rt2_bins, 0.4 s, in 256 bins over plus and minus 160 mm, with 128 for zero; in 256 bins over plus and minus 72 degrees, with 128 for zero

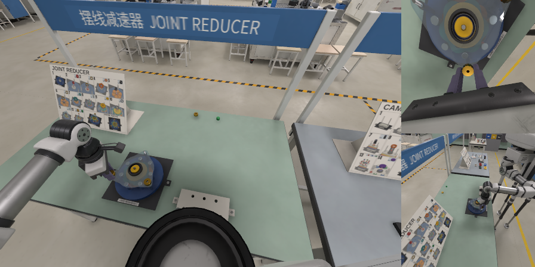R 556 278 895, 0 0 -100, -95 -31 0, 25. Base. Head -9 49. Camera 247 -12 1414, 65 -10 -75, -15 -99 0

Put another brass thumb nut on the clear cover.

0 128 127 123 128 128 128 254 128 128 128 128 128
